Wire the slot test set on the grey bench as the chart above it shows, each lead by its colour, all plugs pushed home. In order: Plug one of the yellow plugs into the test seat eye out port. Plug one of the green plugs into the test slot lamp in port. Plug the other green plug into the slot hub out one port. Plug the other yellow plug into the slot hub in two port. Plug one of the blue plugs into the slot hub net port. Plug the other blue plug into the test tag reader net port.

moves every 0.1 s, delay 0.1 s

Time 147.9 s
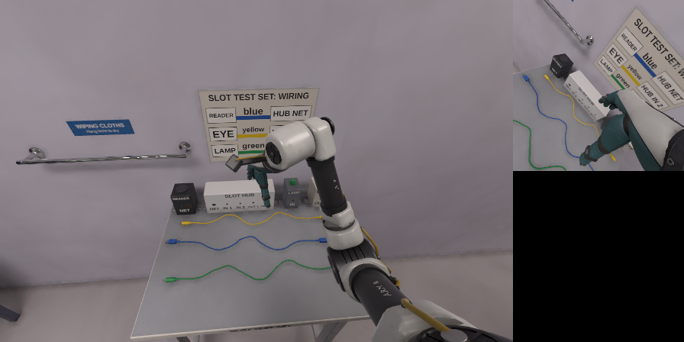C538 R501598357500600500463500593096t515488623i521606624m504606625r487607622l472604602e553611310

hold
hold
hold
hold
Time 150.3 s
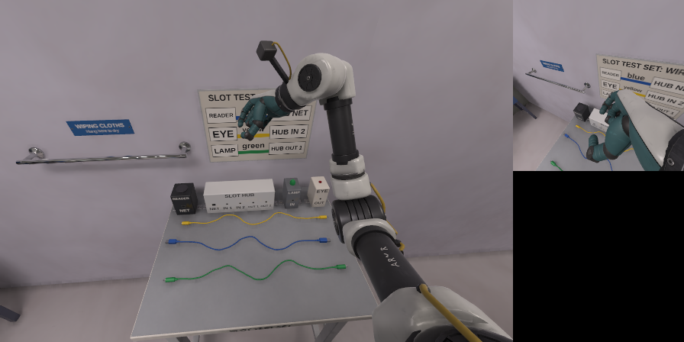C538 R489557368435573482478505597026t516516609i517570608m506544574r490540566l479539560e554589324

R498445509487506529500t500506499i500499499
R500448509486506529500t500503499i501492498m500500499r500500498l500500499
R501453511486506529500i500499500m500500501r500501500l500499500
R502458512486506529500t501503500m500500501r500500501l500499500
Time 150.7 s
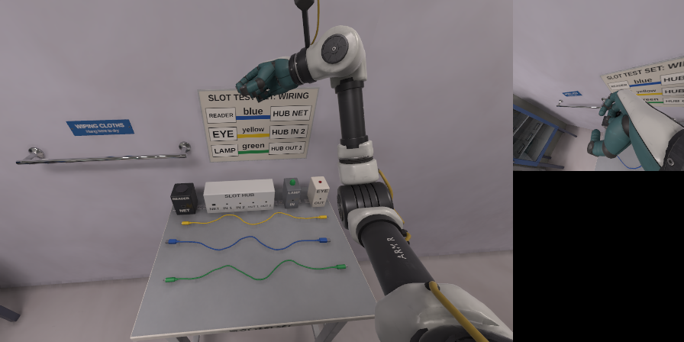C538 R487534372410538477482516597016t517523606i518565607m506544573r490540565l479539559e556582326

R502465515486507529500t501506499i501496499m500500499r500500499l500500499
R503472517486508528500t500500501i500501500m500500499r500500499l500501499
R504481520486508528500t499500500m500500501r500500501l500501500
R504488522486509528500t500499500m500500501r500500501
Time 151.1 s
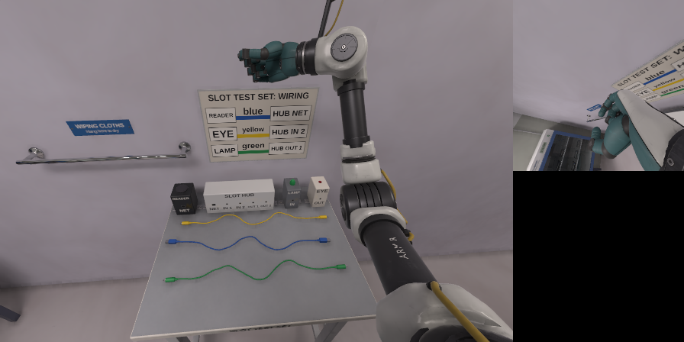C538 R489519379402496483483529594013t517526606i518565607m506544573r490540565l478539559e557581326

R505498523487510528500
R506507522488510529500
R508518520489511529500
R509526517489512529500
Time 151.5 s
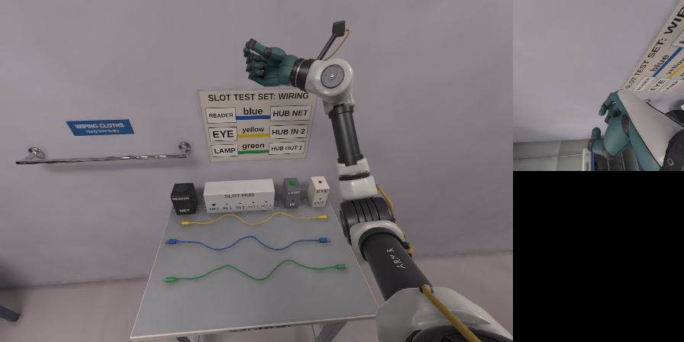C538 R492519391413451503481540590014t517526606i517567607m506544574r490540566l478539559e559593320

R512534512490512528500
R515538506492512527500
R517539499494511525500
R518538493495510523500
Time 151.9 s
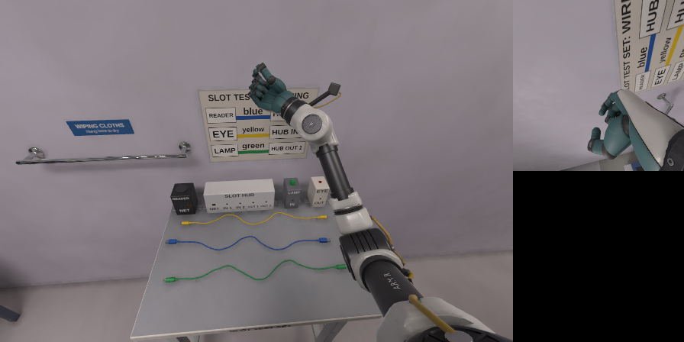C538 R498531396435427521480543588014t517526606i517567607m506544574r490540566l478539559e560605312

R519535489496509521500
R519532486497508520500
R520529484498507520500
R521527482498507519500
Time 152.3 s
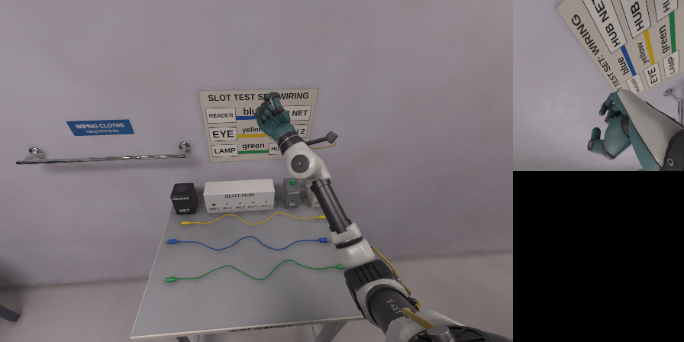C538 R508545393462413532478542588014t517526606i517567607m506544574r490540566l478539559e562617299

R523527480498507519500
R525526479498507519500
R527526479498507520500
R530528479498507521500
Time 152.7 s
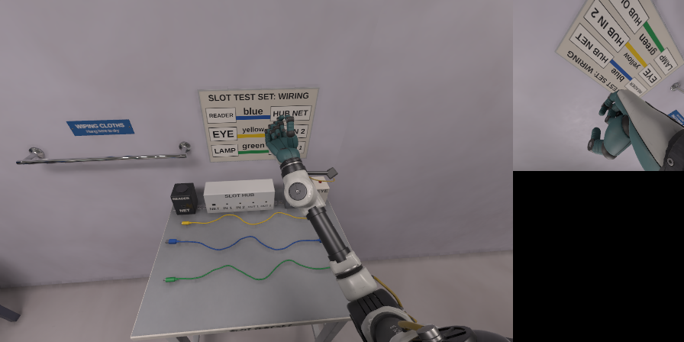C538 R519557386489408538475539589014t517526606i517567607m506544574r490540566l478539559e562625287

R534530478498507523500
R537533478498508526500
R540535479497508529500
R542537482497508530500
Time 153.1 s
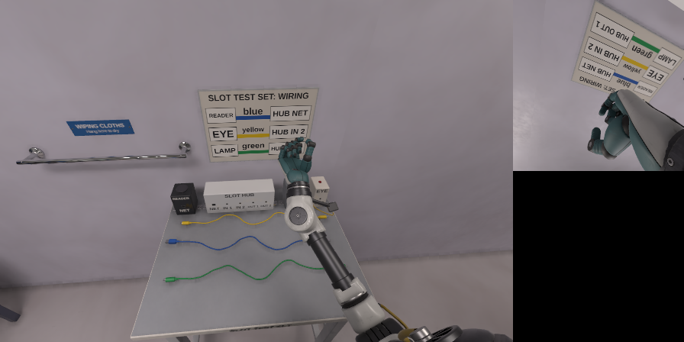C538 R537573377529413541472533590014t517526606i517567607m506544574r490540566l478539559e564631271

R542540486497508531500
R541541490497508532500
R537543495496507532500
R534544500496507532500
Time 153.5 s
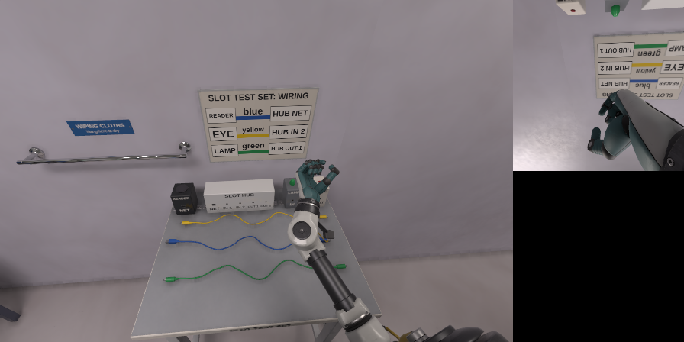C538 R556591372566437540468525591014t517526606i517567607m506544574r490540566l478539559e564632264

R530545504496507532500
R526545506496506532500
R522546509496506533500
R519547511497507533500
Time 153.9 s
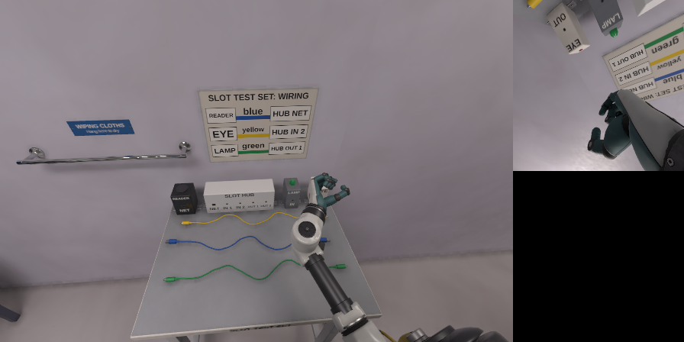C538 R569611374590474536467516593014t517526606i517567607m506544574r490540566l478539559e561633264

R514546512497507532500
R510545513497507532500
R505544513497507532500
R501543514497508531500
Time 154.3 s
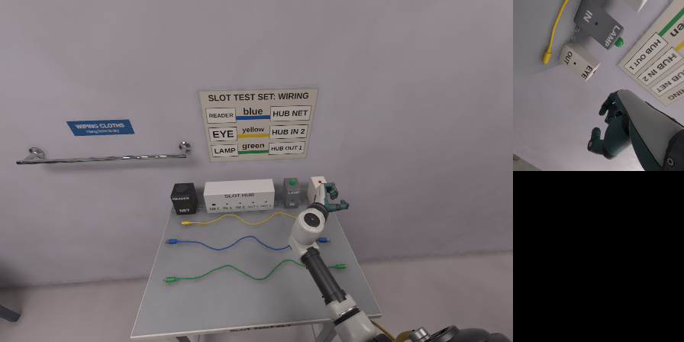C538 R574630379595513528471507596014t517526606i517567607m506544574r490540566l478539559e559633268

R496541514497509531500
R493539514498509531500
R489537513498509531500
R486535512497510531500
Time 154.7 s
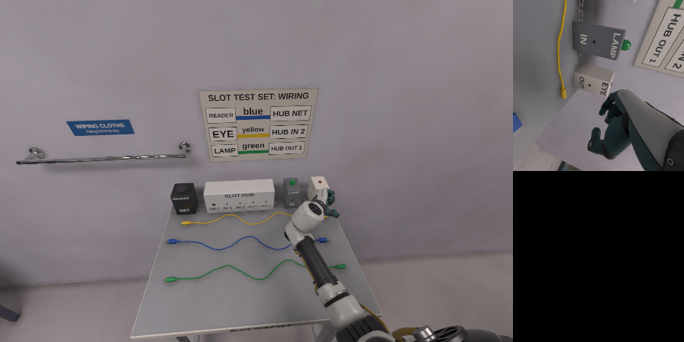C538 R572649384583553515482500598014t517526606i517567607m506544574r490540566l478539559e555631276

R484528510497509527500
R486520507498507521500
R491510504499504512500
R496502501
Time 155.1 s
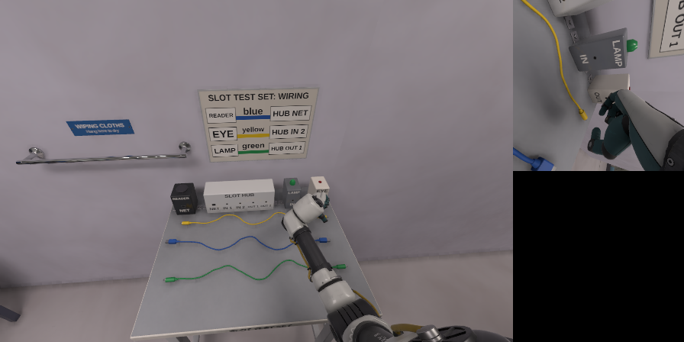C538 R565661387562579504494500600014t517526606i517567607m506544574r490540566l478539559e552629283

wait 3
R500498499
hold
R500497499
hold
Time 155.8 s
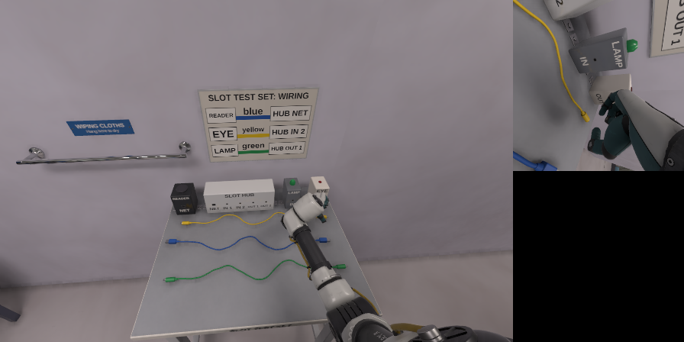C538 R565662388560580504494500600014t517526606i517567607m506544574r490540566l478539559e551629284

R499497498
hold
hold
hold
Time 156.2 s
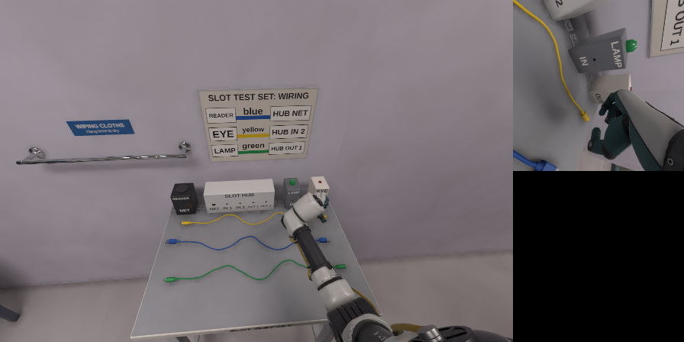C538 R565661387560580504494500600014t517526606i517567607m506544574r490540566l478539559e551629284

R502502502501499498500
R505507505501498494500
R508513508501498489500
R509516510501497487500
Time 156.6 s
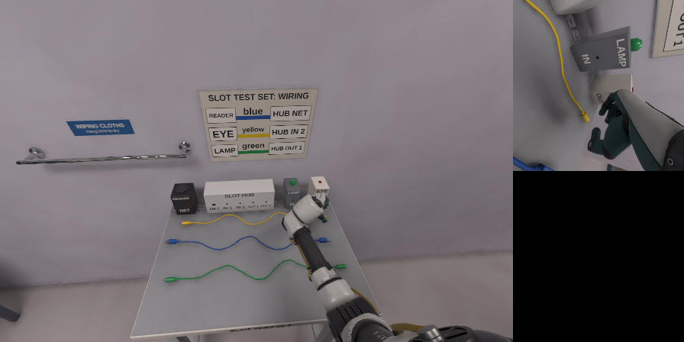C538 R567663389565576505493500600014t517526606i517567607m506544574r490540566l478539559e551629284

R508516509501496487500
R506513506501497490500
R503512503501498494500
R501511501
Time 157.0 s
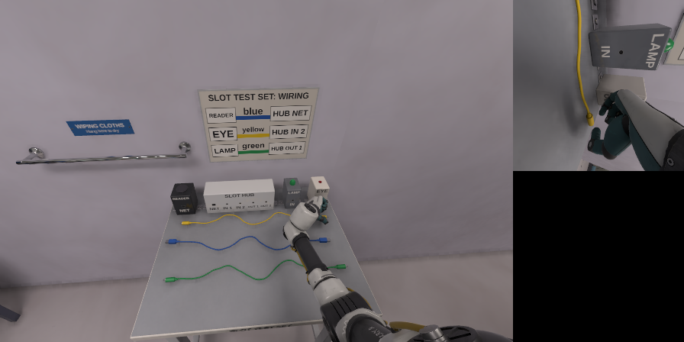C538 R570670393576565508489500599014t517526606i517567607m506544574r490540566l478539559e548628286

R500511500
R500509499
R500505499
hold
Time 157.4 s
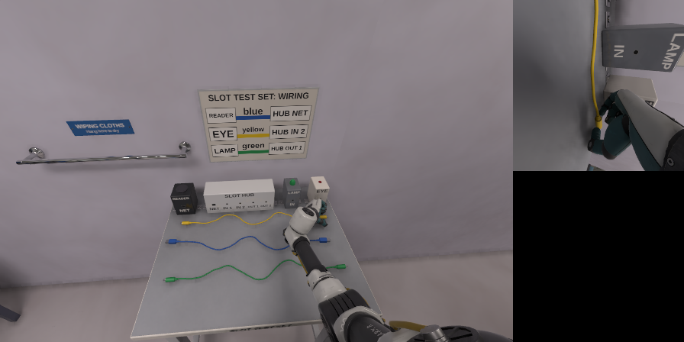C538 R571675393576564509488500599014t517526606i517567607m506544574r490540566l478539559e547628288

hold
Rt501505501i501496501
hold
Ri501495500
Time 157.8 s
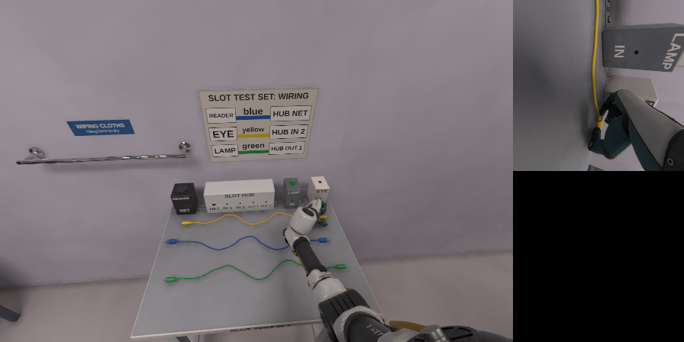C538 R570674394576564510488500599012t517528606i518566608m506544574r490540566l478539559e547628288

Ri500494500
Ri500494499
Rt500502500i500494500
Rt501497500i501494500
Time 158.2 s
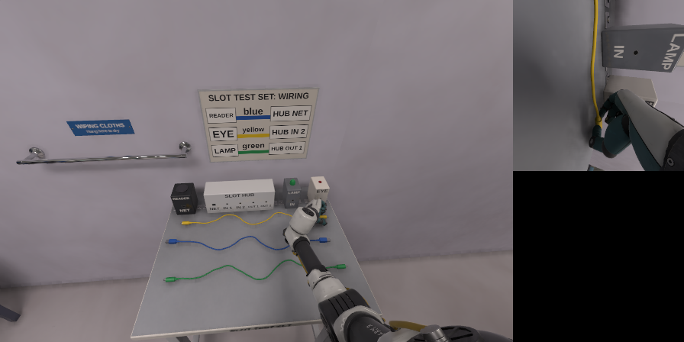C538 R571674394576564510488499599006t517531607i518560608m506544574r490540566l478539559e547628288

Ri501494500
Ri501494499
Rt500499500i501493499
hold
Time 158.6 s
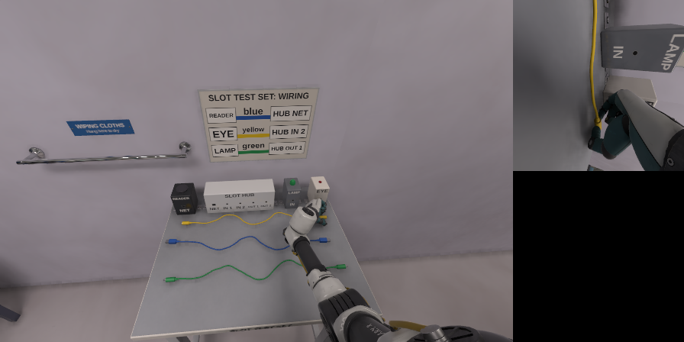C538 R570674394576564510488499599007t518528607i518557609m506544574r490540566l478539559e547628288

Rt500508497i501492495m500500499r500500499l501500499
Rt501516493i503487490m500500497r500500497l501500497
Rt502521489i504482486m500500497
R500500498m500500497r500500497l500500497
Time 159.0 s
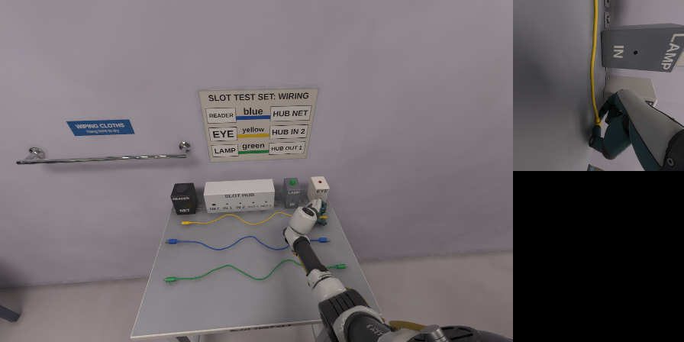C538 R571674394576564510488499599003t518531607i518556609m506544572r490540564l479540557e547628288

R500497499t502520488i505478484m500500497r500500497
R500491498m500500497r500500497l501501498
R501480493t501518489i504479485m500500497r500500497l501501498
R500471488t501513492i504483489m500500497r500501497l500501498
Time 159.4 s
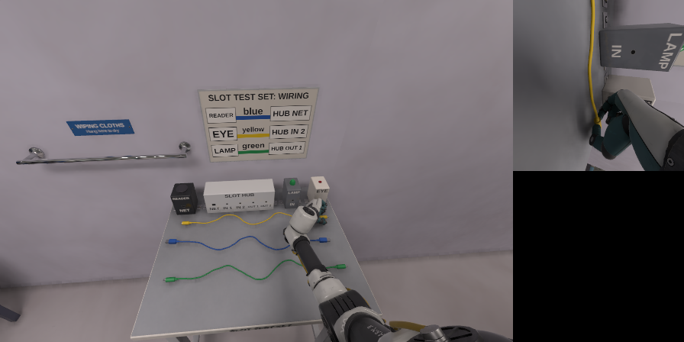C538 R571671392576564509488500599000t518537605i520550606m506544568r490540560l479540554e548628286

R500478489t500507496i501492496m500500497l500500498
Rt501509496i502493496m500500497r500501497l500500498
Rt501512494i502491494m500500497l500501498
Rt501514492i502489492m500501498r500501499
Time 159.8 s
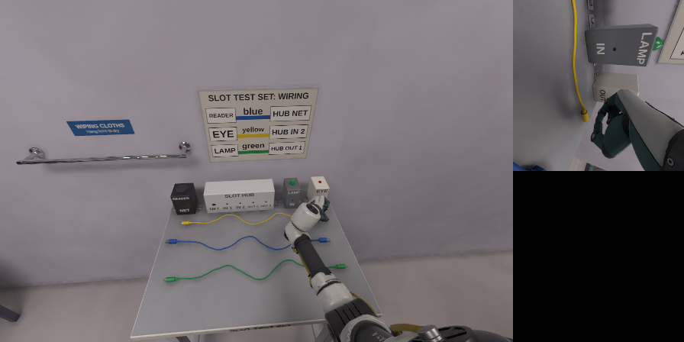C538 R571666390576564509488500599000t518538605i520548606m506544564r490541557l479541551e550629284

R499498500t502517491i503487491r499502499
R499498499t502518489i503486489r499501500
R500501500500502500500t501514492i502490492m500500501r500500501l500500501
R500506503500504500500t501502497i500504498m500498504r500500503l501499503
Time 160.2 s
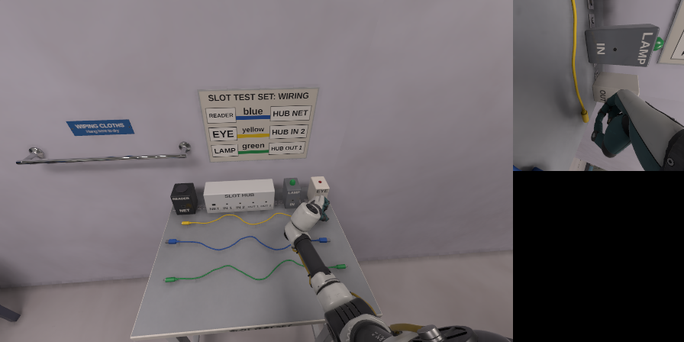C538 R571666390576564509488500599000t518539605i520548606m506545563r490542556l478542551e550629284

R499509504500505500500t500490501i498517501m500499506r500498508l501498507
R499511504500505500500t499488500i497520502m500500509l500498504
R499510502t499487502i498514502r500500503
R499510500m500500505r500500502l500500502
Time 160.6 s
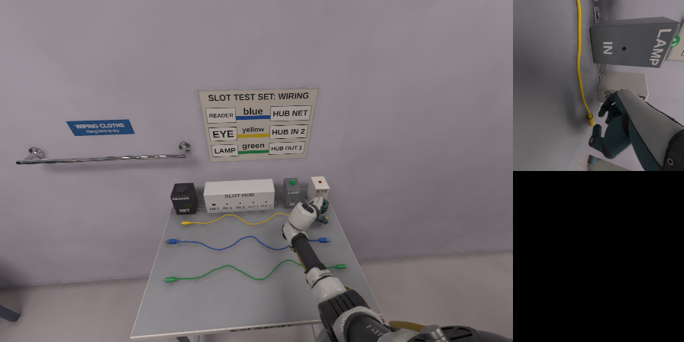C538 R571670392576564504495500600010t517530605i518566607m506543571r490540564l478540557e547628287

R499509499t500497501r500500502
R499509499
R499505499i500499500r500500501l500500501
Rt500501500
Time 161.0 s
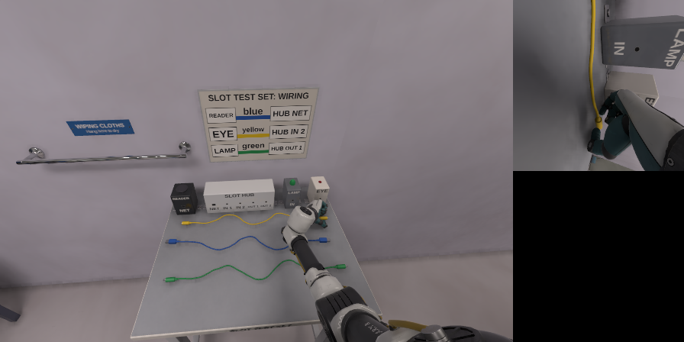C538 R571674392577564504495500600016t517525606i517568607m506543575r490540566l478540558e546627289

hold
Rt501504499i501497499m500500498r500500499l501500499
Rt501505499i501495498m500500497r500500497l501501497
Rt501508498i501492497m500500497
R500500498t501513495i502487494m500500497r500500497l500500498
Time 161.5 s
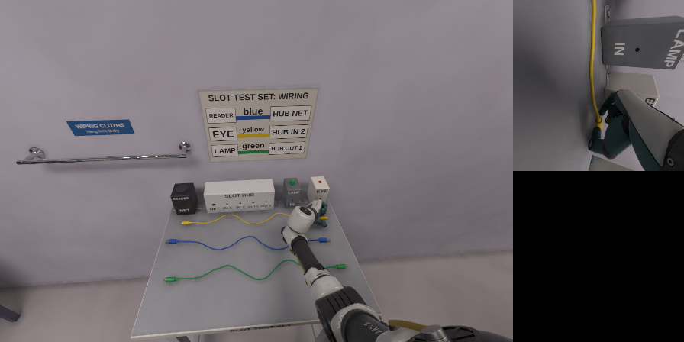C538 R571675392576564504495500600012t517528605i518567607m506543573r490540565l479540558e546627289

Rt503518492i503484492m500500497r500500497l500500498
Rt502514494i502487494m500500497l500500498
R500498499500501500500t502514494m500500497r500500497l501501498
R501495499t502515492i503485493m500500497l500501498
